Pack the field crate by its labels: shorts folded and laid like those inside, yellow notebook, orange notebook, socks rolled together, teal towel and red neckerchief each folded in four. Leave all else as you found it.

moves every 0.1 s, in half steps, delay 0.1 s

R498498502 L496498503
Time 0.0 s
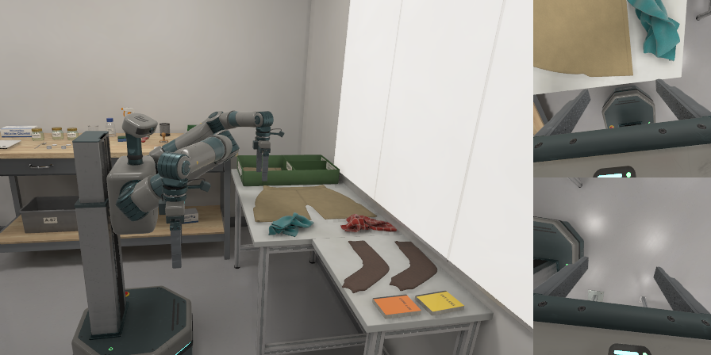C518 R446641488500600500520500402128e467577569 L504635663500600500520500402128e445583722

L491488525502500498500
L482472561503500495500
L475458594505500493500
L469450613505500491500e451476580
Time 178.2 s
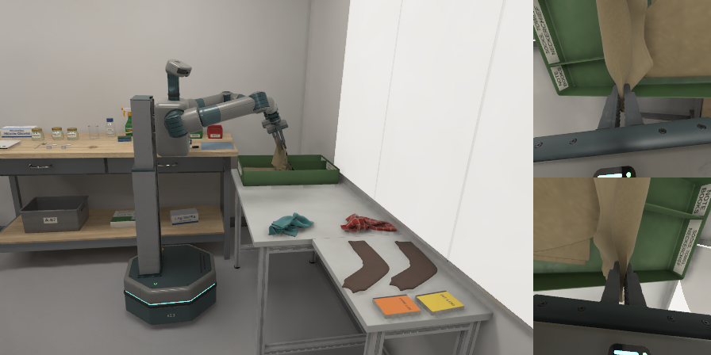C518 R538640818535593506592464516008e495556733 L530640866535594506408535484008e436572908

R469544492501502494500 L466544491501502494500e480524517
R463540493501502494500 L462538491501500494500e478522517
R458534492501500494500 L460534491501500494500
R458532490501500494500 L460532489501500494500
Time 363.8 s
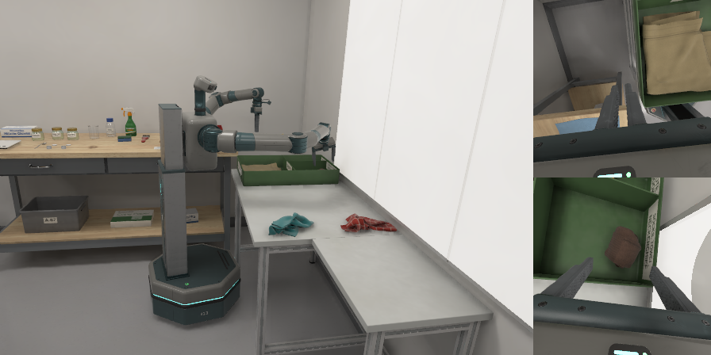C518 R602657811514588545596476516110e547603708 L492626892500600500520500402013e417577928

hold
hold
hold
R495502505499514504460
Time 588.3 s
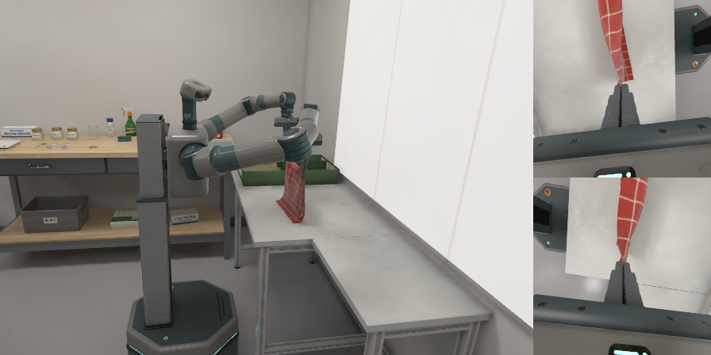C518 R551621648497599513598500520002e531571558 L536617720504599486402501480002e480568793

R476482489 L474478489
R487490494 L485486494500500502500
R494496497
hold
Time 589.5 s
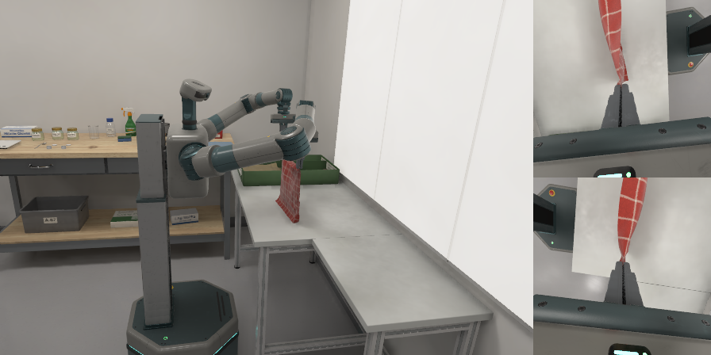C518 R546618645497599513598500520002e530569556 L531613719503599487402500480002e479566793

hold
hold
hold
hold
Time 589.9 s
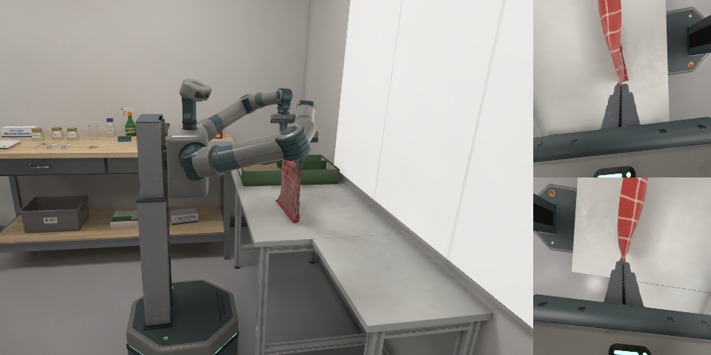C518 R546618645497599513598500520002e530569556 L531613719503599487402500480002e479566793

hold
hold
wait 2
R497494505 L497492505
R495488509 L495486509
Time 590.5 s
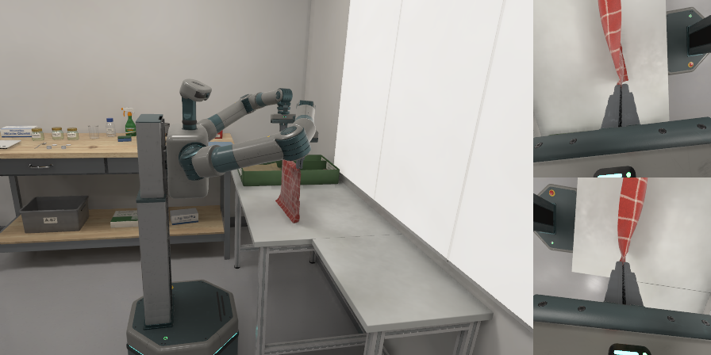C518 R546618646497599513598500520002e530569556 L531613719503599487402500480002e479566793

R494484513 L496480513
R494484517 L496478515
R499488520 L497484521
R504494526 L499492524
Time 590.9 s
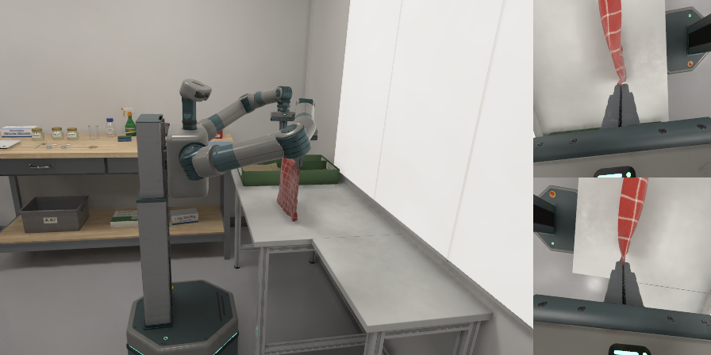C518 R546616648497599513598500520002e530568558 L531610721503599487402500480002e478566794

R506498529 L502498530
R507500533 L504500532
R507500533 L504500532e488506512
R506498531 L504498530
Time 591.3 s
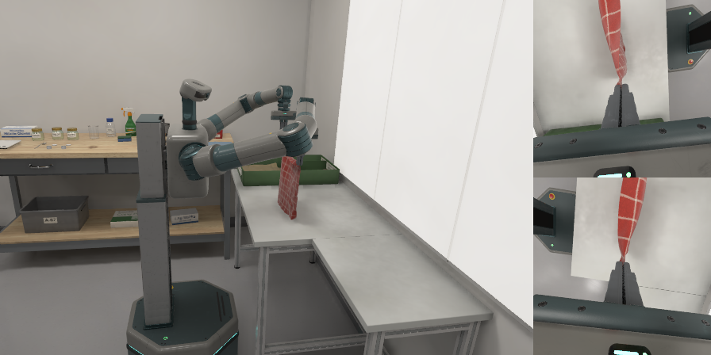C518 R547616653497599513598500520002e532567562 L532610726503599487402500480002e476567796

R503498522 L501498520
L499498510
hold
hold
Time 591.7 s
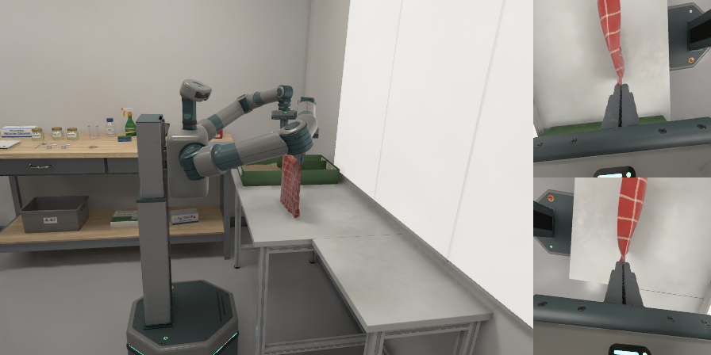C518 R548616656497599513598500520002e533567566 L532610729503599487402500480002e474567797

hold
hold
hold
hold
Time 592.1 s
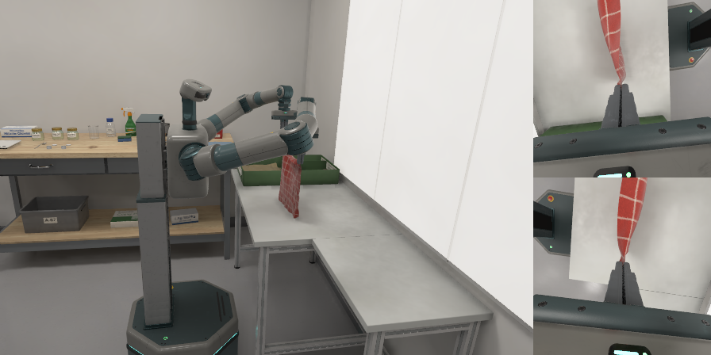C518 R548616656497599513598500520002e533567566 L532610729503599487402500480002e474567797

hold
hold
hold
hold
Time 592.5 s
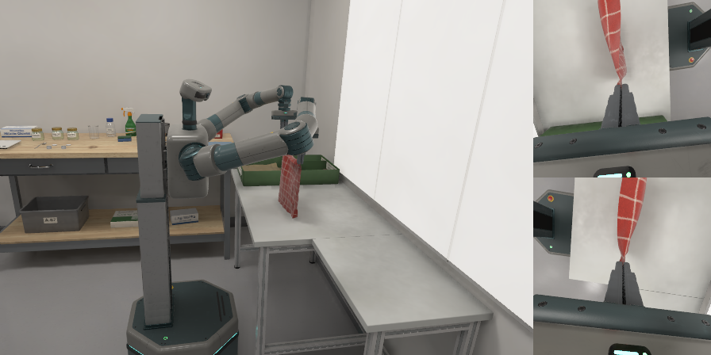C518 R548616656497599513598500520002e533567566 L532610729503599487402500480002e474567797

hold
hold
hold
hold
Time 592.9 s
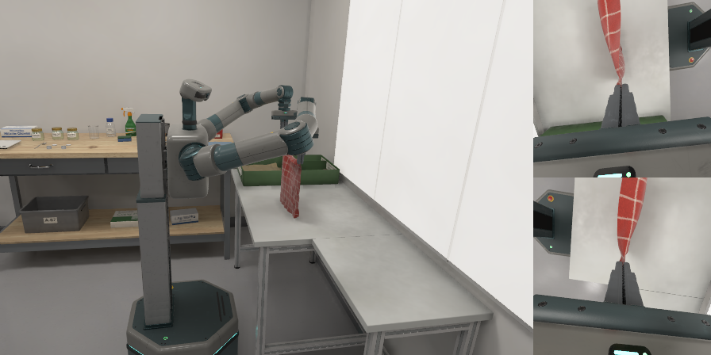C518 R548616656497599513598500520002e533567566 L532610729503599487402500480002e474567797

hold
hold
hold
hold
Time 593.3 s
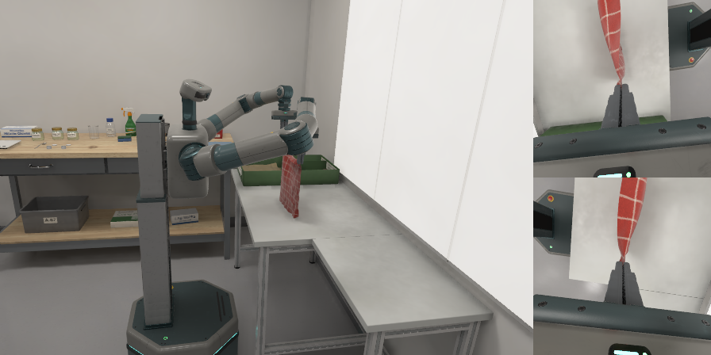C518 R548616656497599513598500520002e533567566 L532610729503599487402500480002e474567797

hold
hold
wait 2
R506502501e501498504 L504502501
R514504502 L511504507
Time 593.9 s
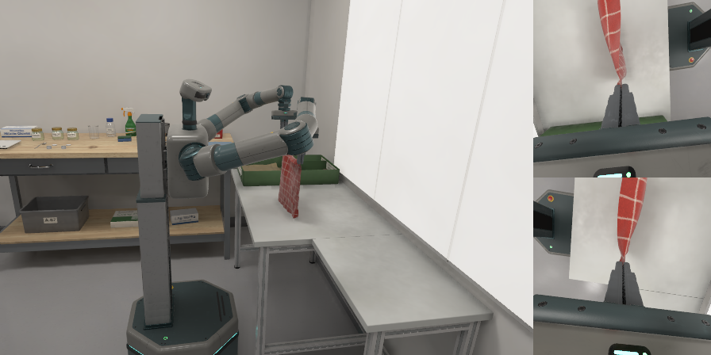C518 R548616656497599513598500520002e533567566 L532610729503599487402500480002e474567797

R521506505 L518508510
R523508507 L519508509
R527506508 L524506511
R532504510 L528504510
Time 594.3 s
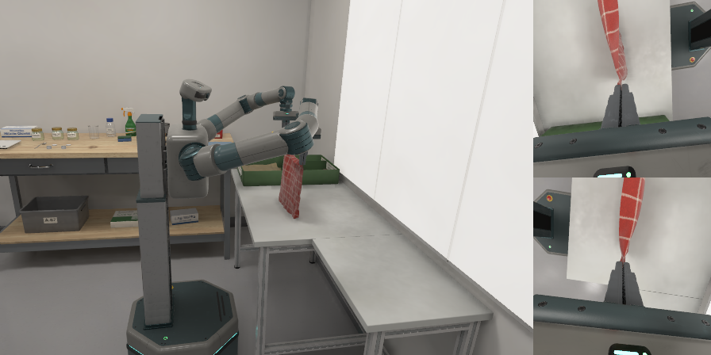C518 R552617657497599513598500520002e534567568 L535611731502599486402500480002e476568797

R534502511 L532502512
R534502513 L532504512
R534502515 L532504514500500498500
R536502513 L532504514
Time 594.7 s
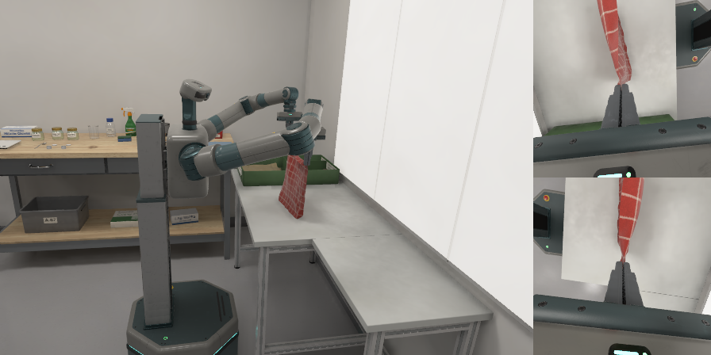C518 R558618659497599513598500521002e535568571 L541612733502599486402500480002e478569795

R536502513 L534502513
R536502513 L534502511e518500485
R536502513 L534502511
R534502513 L530502512
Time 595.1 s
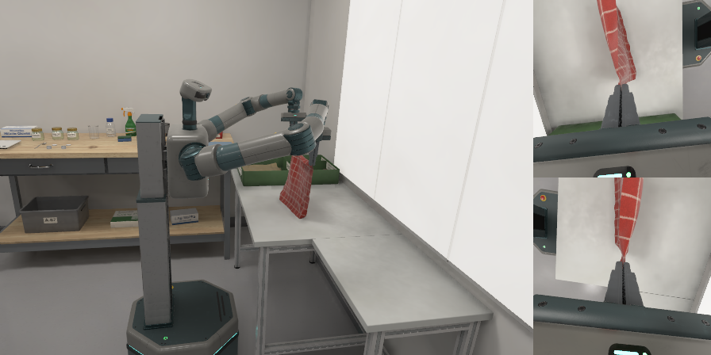C518 R564618662497599513598500520002e537570575 L547613735503599486402500480002e480570794

R523502509 L521502509
hold
hold
hold
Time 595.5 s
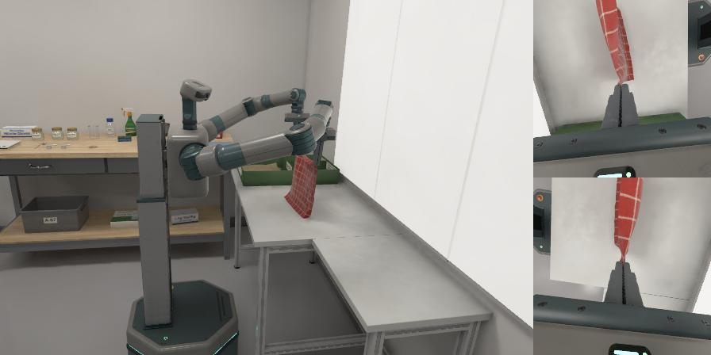C518 R568619663497599513598500520002e538570578 L551614736503599486402500480002e481570793

hold
hold
hold
hold
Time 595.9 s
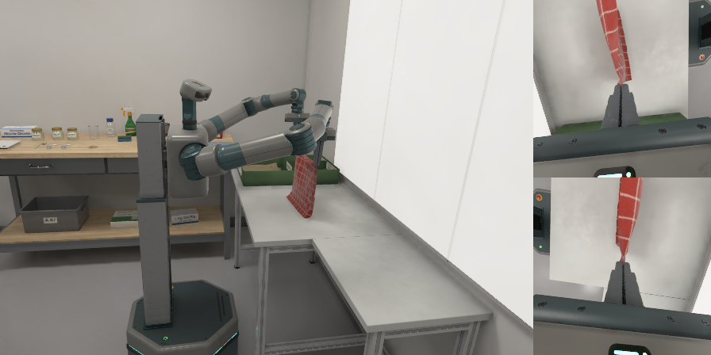C518 R568619663497599513598500520002e538570578 L551614736503599486402501480002e481570793

hold
hold
hold
hold
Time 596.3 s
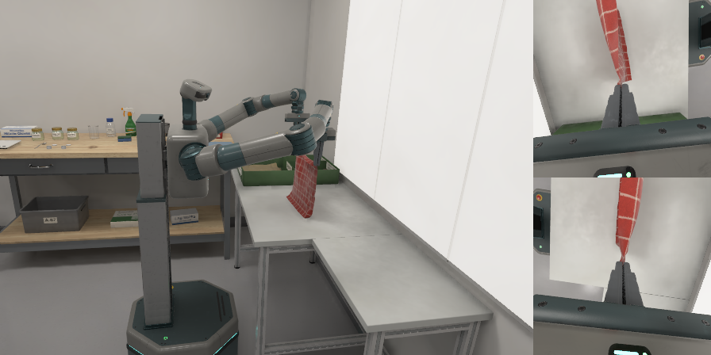C518 R568619663497599513598500520002e538570578 L551614736503599486402500480002e481570793

hold
hold
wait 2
R498488498 L498488500
R497478496e497486505 L500478502
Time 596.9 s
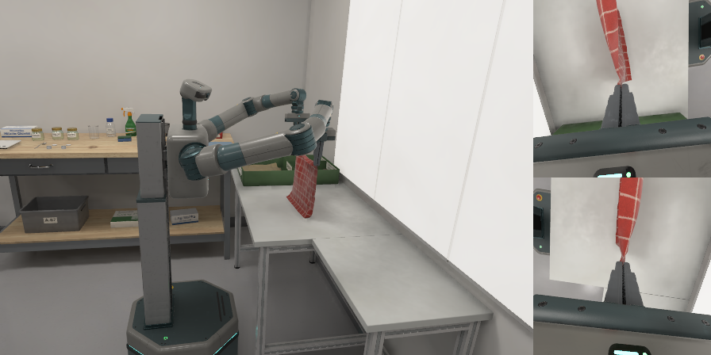C518 R568619663497599513598500520002e538570578 L551614736503599486402500480002e481570793

R497468496 L502470502
R497466494 L502468502
R497466494 L502468502
R499468494 L503468504
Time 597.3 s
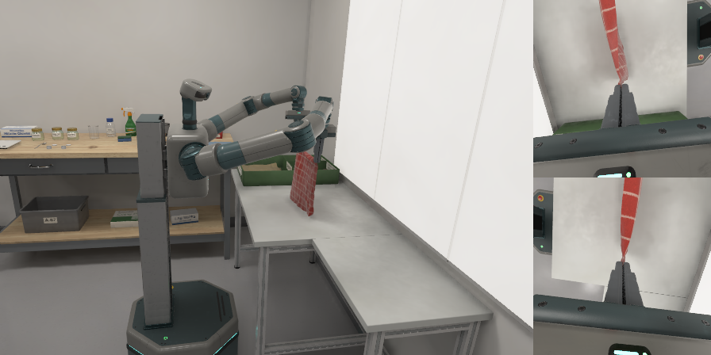C518 R568614663497599513598500520002e537567578 L551609737503599486402500480002e482568792

R495478495 L498478502
R489488495 L494488499
R483496496 L488498498
R481500495 L485502496
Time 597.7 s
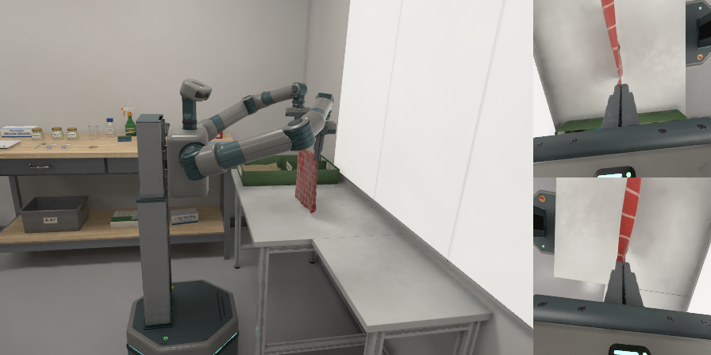C518 R567611662497599513598500520002e536566578 L551606737503599486402500480002e482567791

R477508493 L479508495
R471514492 L473514494
R467520493 L467518493
R464520491 L464520491
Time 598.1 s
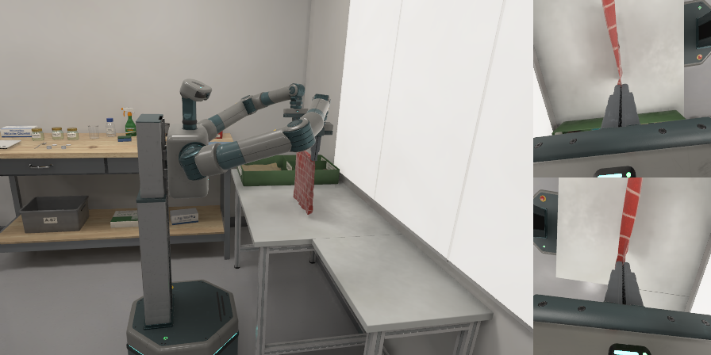C518 R563613661497599513598500520002e536567575 L547608737504599486402501480002e480568793

R462522491 L464520491e486508514
R462522491e497508480 L464522491e486508514
R464522491 L464520491e486508514
R464522491 L464522491e490512514
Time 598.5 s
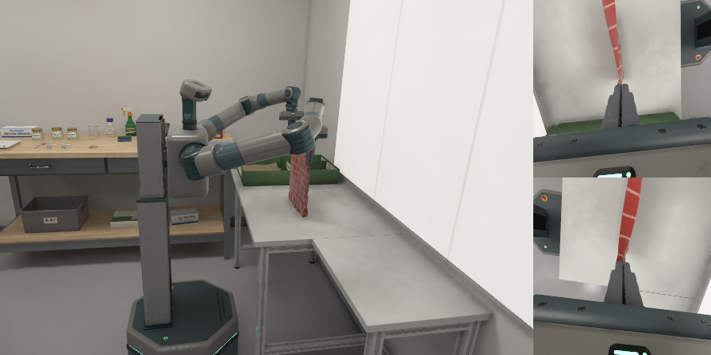C518 R557617660498599513598500520002e535568571 L542612735504599486402501480002e476569797

R462524491 L462524491e488514516
R460528489 L460528491e486514516
R460530489 L460530491
R458532490 L458530492
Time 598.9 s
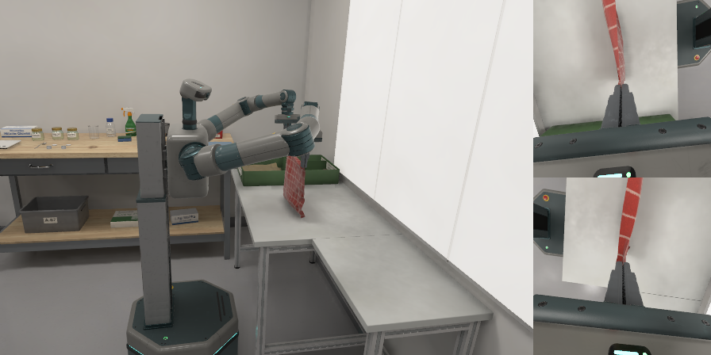C518 R552621659497599513598500520002e535569569 L537616734504599487402501480002e474571799

R458532490 L458530492
R458532490 L458532490
R456536490 L456536490
R454540488 L454540488
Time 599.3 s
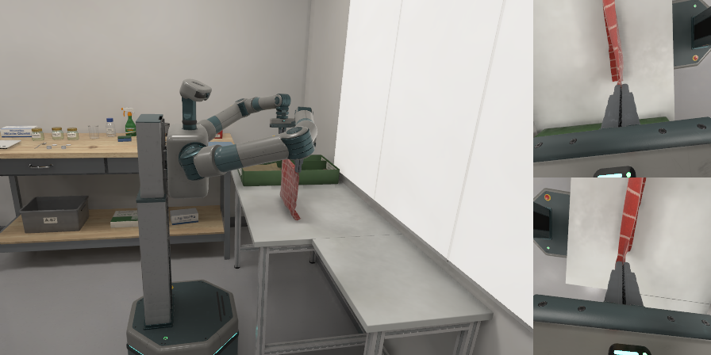C518 R545627658498599513598500520002e534571566 L530622733504599486402501480002e471573802

R452544489 L452544489
R452544489 L452546489
R452546489e500518486 L452546489
R452546489e500516488 L452546489
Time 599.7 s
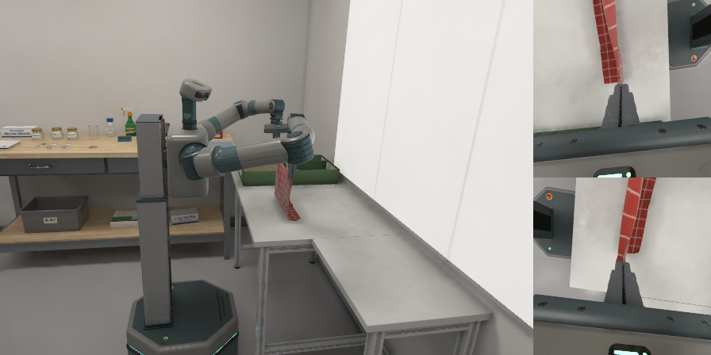C518 R538634656497599513598500520002e534574563 L522629731504599486402501480002e468577805

R452546489 L450546489
R452546489 L452544489
R452546489 L452544489e486516512
R452546489 L452544489e486518512
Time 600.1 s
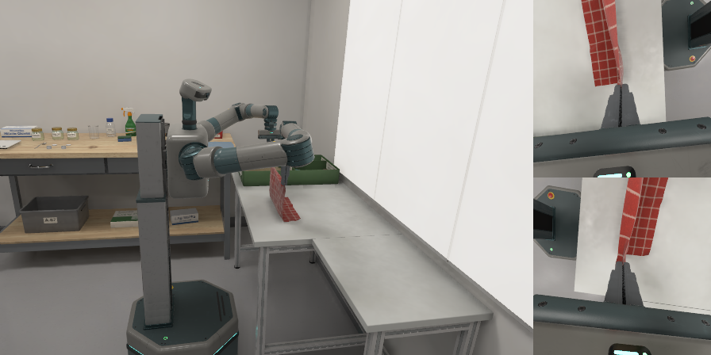C518 R530642654497599513598500520002e534577561 L515637730504599487402501480002e465581808

R452544489 L452546489e486518512
R452546489 L450546489
R452546489 L450546489
R452546489 L452546489
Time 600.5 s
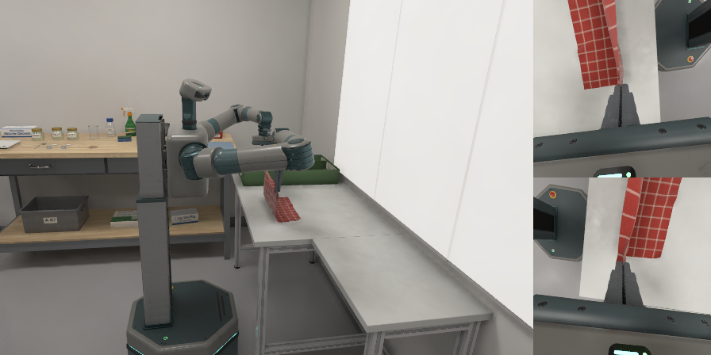C518 R522650653497599513598500520002e535580560 L507645728504599487402501480002e462583810

R452546489 L452546489
R454544488 L454542490500500502500
R466530491 L467530493
L481514495
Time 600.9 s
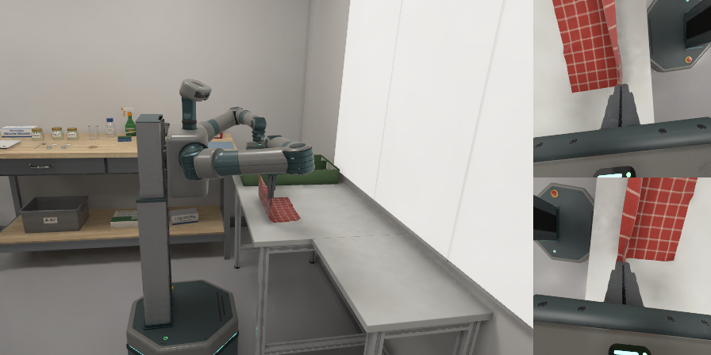C518 R515658651497599513598500520002e536584560 L499653727503599486402500480002e461587812

L492504497
hold
hold
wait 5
R512500502495500507500 L519498503502500512500
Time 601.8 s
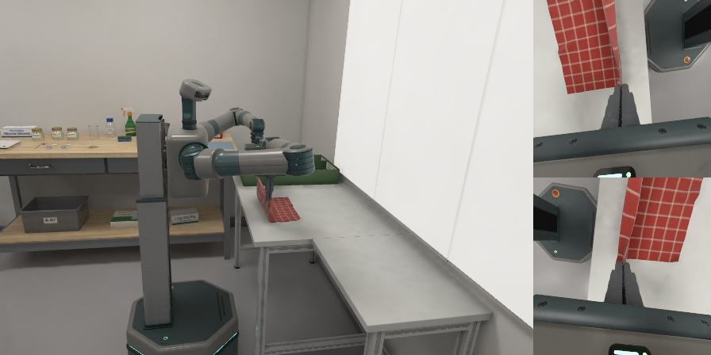C518 R513659651497599513598500520002e536585560 L498654726503599486402500480002e460588812

R527500506490500514500 L537498507501500524500
R542502510484500518500 L556500510503500534500
R546502512485500520500 L560502512503502536500e571496458
R544504510489500520500e510506531 L556506510503502534500
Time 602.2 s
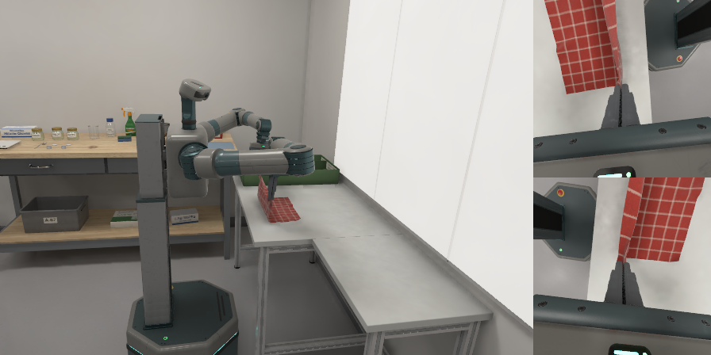C518 R518659652489599507598509520002e538586564 L504654728489599487403487480002e469589808

R542506508492498517500e509512523 L550508509500500528500
R539508507494500517500 L546510508496500527500
R539512507495500519500 L544514510495500525500
R540512509497500519500 L546514510494500527500
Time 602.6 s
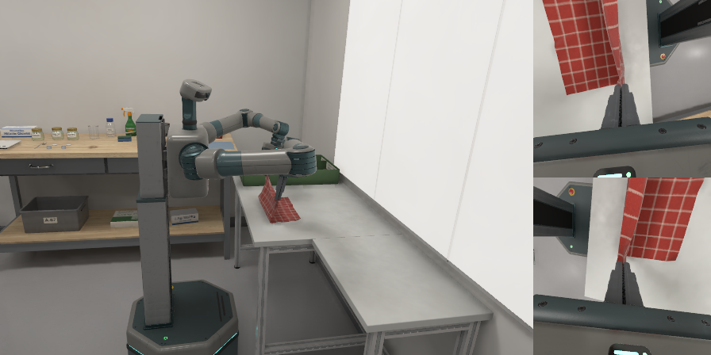C518 R525660653480598503596519520002e539588567 L512656729473596487406471481002e476589803

R542514508497500519500 L546516510496500527500
R540518509497500519500 L544522510495500525500
R540524509497500519500 L544530508495500523500
R538530509495500519500 L542536508495500523500
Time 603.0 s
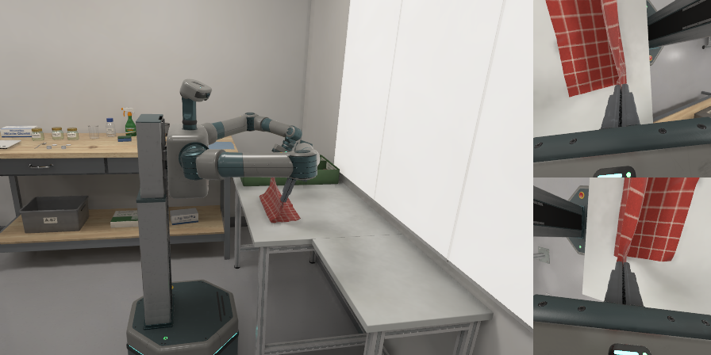C518 R532663655468595501593531519002e541592570 L520659731459590484412456482002e484593797

R537534507495500519500 L544538508495500523500
R537534507497500519500 L544540510495500523500
R537534507496500517500 L544538508497500521500
R531534508498500514500 L535540507497500519500
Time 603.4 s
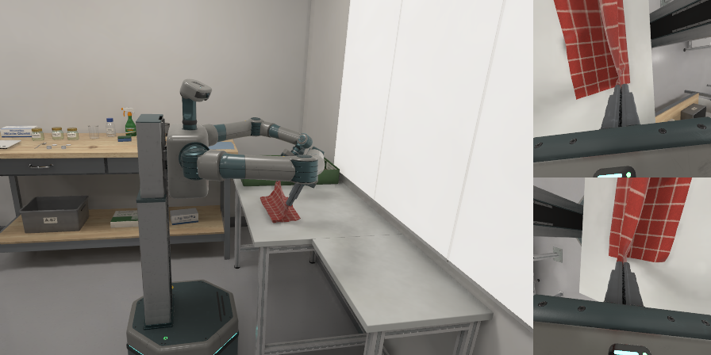C518 R538668656457590498589542518002e543599576 L528665732447583481419444483002e492600790

R525534507498500512500e508528539 L527540504498500514500
R521534505497500510500 L521542505499500510500
R521534503497500508500 L521542505499500508500e531528459
R519534503497500508500 L521540505499500508500
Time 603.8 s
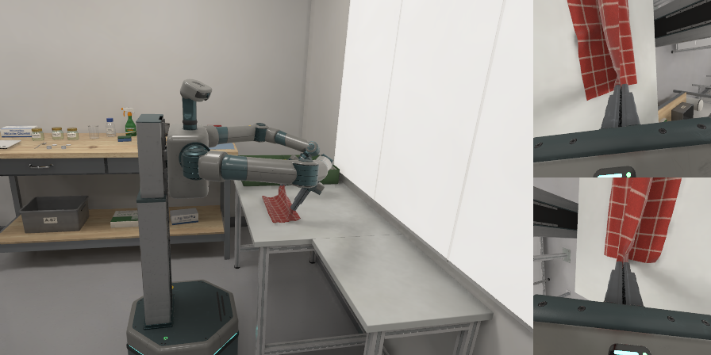C518 R543674657450587497585550518002e544604582 L533672734439577480425436484002e498606783

R519532503497500508500 L519538503499500508500
R512524502 L512528502499500506500
hold
hold
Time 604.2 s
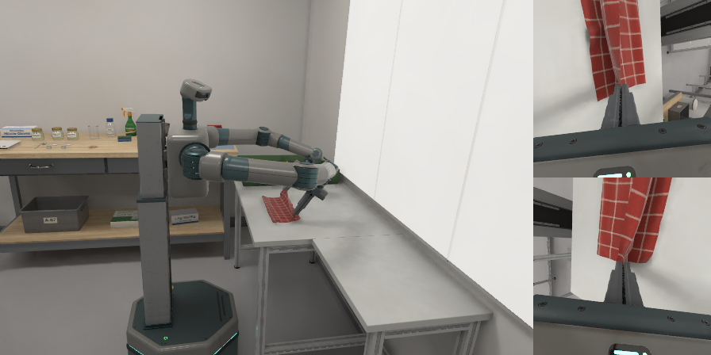C518 R547680658445584496582554517002e545608586 L537679734435573479428432485002e502611777

hold
hold
hold
R483482496501500496500 L487482496501500496500
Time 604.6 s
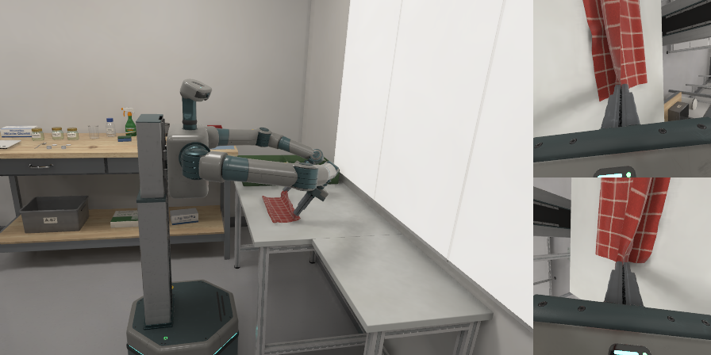C518 R547680658446584496582554517002e545608587 L537679734435573479428432485002e502611777

R469466494503500490500 L475466493503502492500
R456452492504500485500 L462450491502500488500
R452450491506500483500 L458446490502500488500
R452450491506500483500 L460446491502500488500
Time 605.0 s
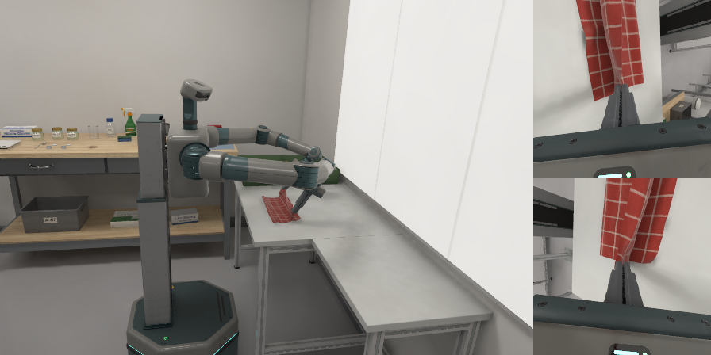C518 R544677658450586496585550517002e544605582 L534675734438576481425435485002e499608781

R452452491504500483500e491456463 L462450491502500488500e467462539
R448458489503500481500 L456454490502500484500e461460542
R442464488503500479500 L450458487503500481500
R436470487505500479500 L446462487503500479500
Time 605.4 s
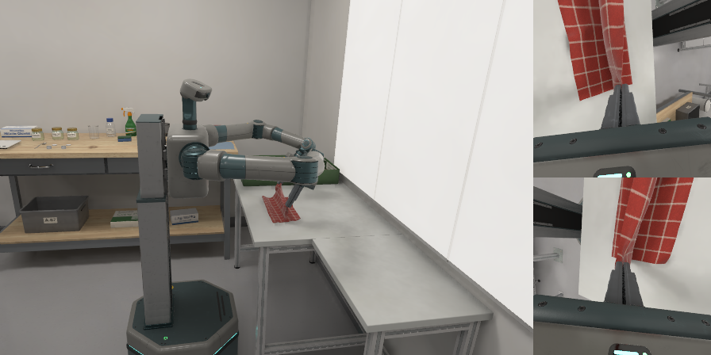C518 R536669656459591499590540518002e542598575 L528667732444581482420442484002e493601789

R434472487505500479500 L445464485505500477500
R434474487505500479500 L446466487505500477500
R436476487505500477500 L445466485505500477500
R436484487505500479500 L446472487505500477500
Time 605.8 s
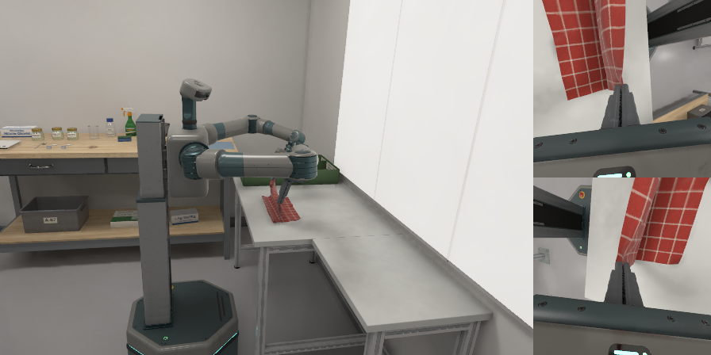C518 R525664654472596501594528519002e540592569 L519661730456588484413453482002e485595797

R440494486505500479500 L446478487503500477500e456476530
R440504486505500481500e495482491 L446484487503500477500
R448508487506498483500 L452488489503500479500
R483508496501498496500 L481496495501500492500
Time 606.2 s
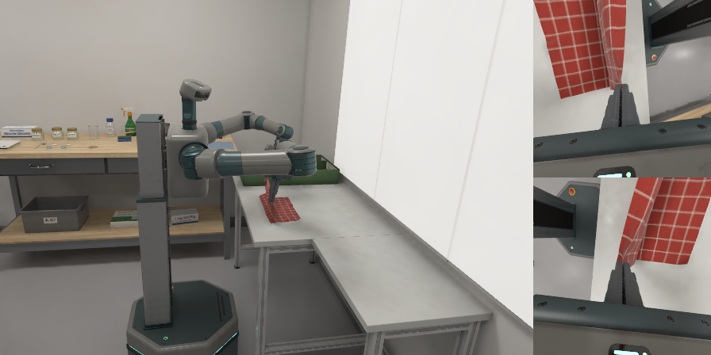C518 R515663652484599504597515520002e539588567 L510658729468594486408466481002e477591803

R525508503497500508500 L513504504499500504500
R558510510495500521500 L542512508496500515500
R572512512495500525500 L552516511497500519500
R575510514495500525500 L552514511497500519500
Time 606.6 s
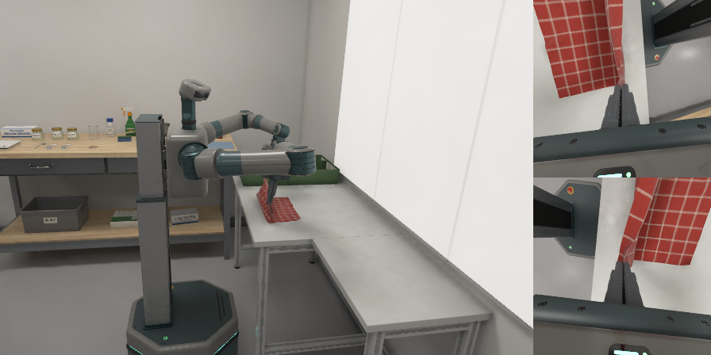C518 R516664653483598503597516520002e539589567 L510658729469594486407467482002e476591803

R570510512495500523500 L550514511499500518500
R560514512495500521500 L546518512497500519500
R550522509495500519500e510526531 L546528510497500521500
R542528508497500519500 L546534510495500521500e550530457
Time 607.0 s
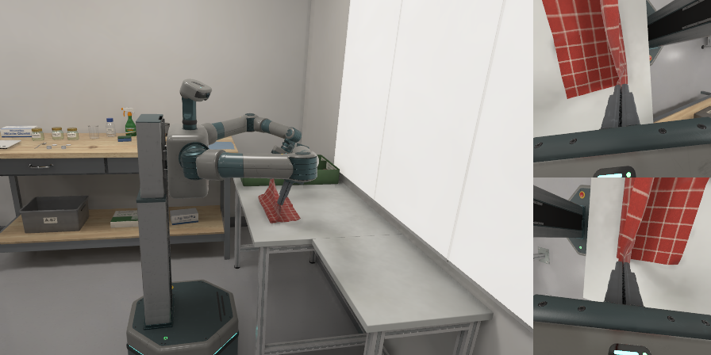C518 R528667655468595501593531519002e541594570 L519661731458590484412456482002e483595798

R540530509497500519500 L544536510495500523500e552532452
R538530509497500519500 L544536510497500523500e551530448
R538528509496500517500 L542538508497500521500
R533530505496500515500 L537540507497500519500
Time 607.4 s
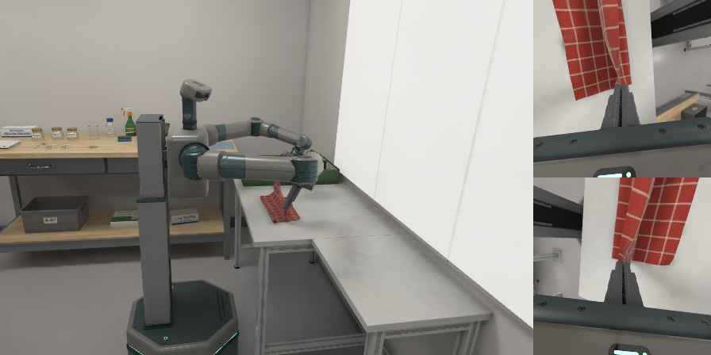C518 R536671656457590499589542519002e543599576 L527666732447583482419444484002e491600790

R529528506498500512500 L531538506498500514500
R523528505497500510500 L525540505499500510500
R521528505497500508500 L523540505499500508500
R521528503497500508500 L523540505499500508500
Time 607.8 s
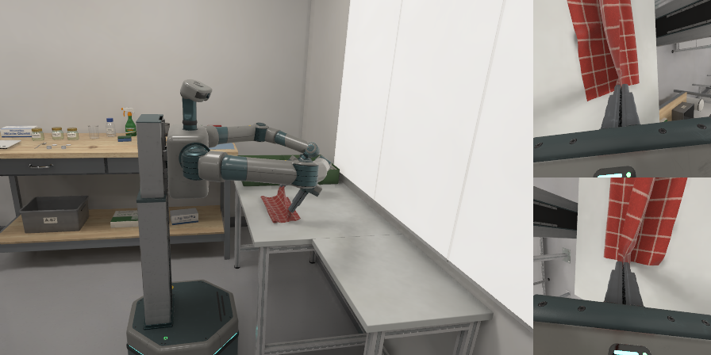C518 R542677658449586497585550518002e544605582 L534674734438576480425435485002e499607781

R521528503497500508500 L521538505497500508500
R514520502 L514526502
hold
hold
